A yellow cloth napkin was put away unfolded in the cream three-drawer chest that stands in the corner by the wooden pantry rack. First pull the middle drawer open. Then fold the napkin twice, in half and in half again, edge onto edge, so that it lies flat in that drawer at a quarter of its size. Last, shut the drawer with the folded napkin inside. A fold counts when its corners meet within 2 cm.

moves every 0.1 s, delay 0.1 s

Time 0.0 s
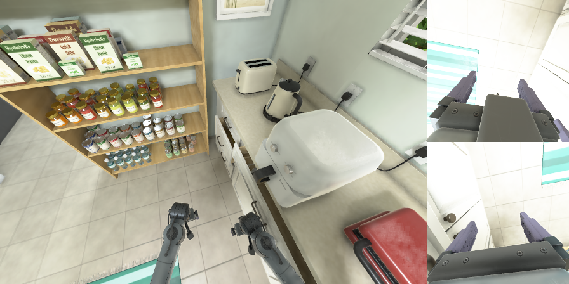C553 R536723270500600500404500472094e582652194 L464721281500600500596500528094e448658192 E483553

hold
B502501498
B506505494
B512511489
B518516483
B524520477
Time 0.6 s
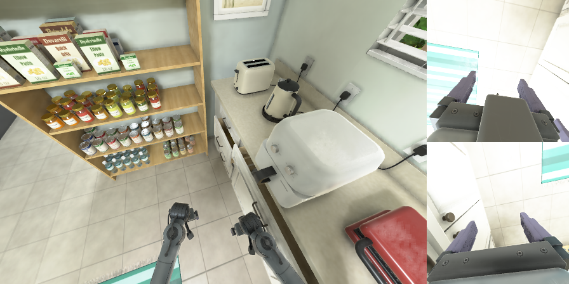C553 R536723270500600500404500472094e582652194 L464721281500600500596500528094e448658192 E483553

B529525472
B534529468
B539532463
B543535459
B546538456
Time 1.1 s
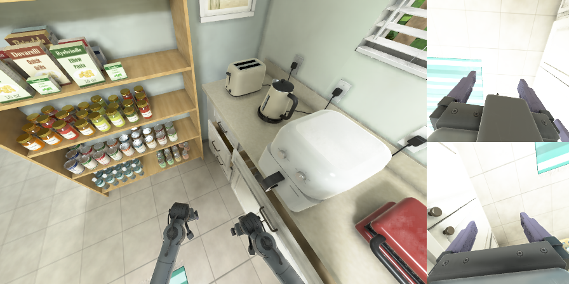C553 R536722270500600500404500472094e585652193 L464721281500600500596500528094e451658189 E483553

B549540454
B551542452
B553543450
B554543449
B554543449
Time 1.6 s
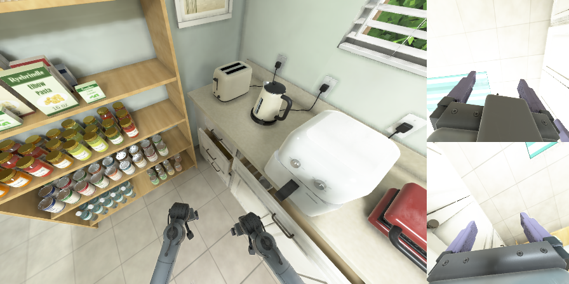C553 R536723270500600500404500472094e582652194 L463721281500600500596500528094e448658192 E483553

B553543450
B552542451
B550541453
B547538456
B543536459
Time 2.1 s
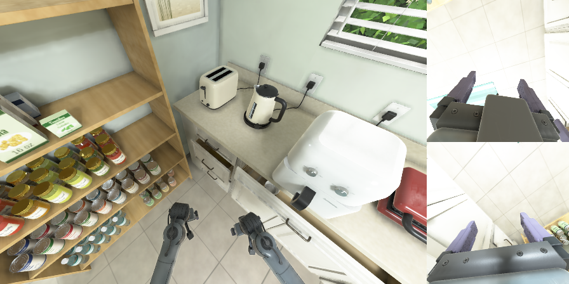C553 R535723270500600500404500472094e582652194 L463721281500600500596500528094e448658192 E483553

B539533462
B535529466
B530525471
B525521476
B519517482
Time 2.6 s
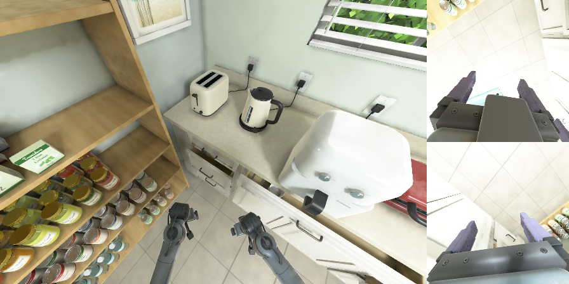C553 R535723270500600500404500472094e584652194 L463721281500600500596500528094e450658191 E483553

B513512487
B508506492
hold
hold
hold
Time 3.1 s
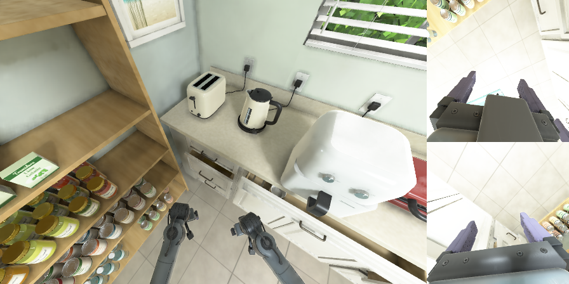C553 R536723270500600500404500472094e582652194 L464721281500600500596500528094e448658192 E483553

hold
hold
hold
R496496504501499501460 L501498501501499500460
R490491510503497501460 L502495502502499500460
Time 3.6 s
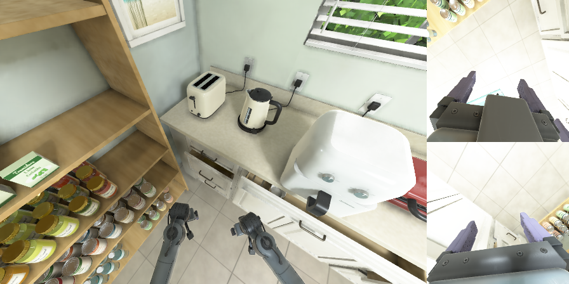C553 R535722271499600501404500471094e582652194 L464720281500600501596500529094e448658192 E483553

R482483519506495502460 L504492504503498500460
R476476526508493504500 L506489506504497500460
R470471530509492504500 L507486506505496500471
R467469532509492504500 L507484507506496501500
R467468534510491505500 L507484507506496501500
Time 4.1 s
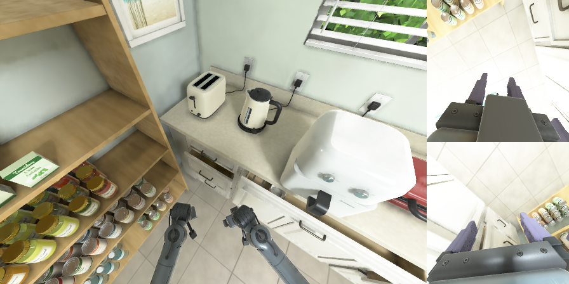C553 R519707287492598516410499457080e582655206 L467713285499599510594497535045e446658191 E483553

R466468534510491505460 L507485507506496500500
R466466531510491505460 L508485506506496500500
R467464529511490505462 L509484505506496500500
R468461526512490504500 L509484503505496499500
R469459523512490503500 L510485501505496498500
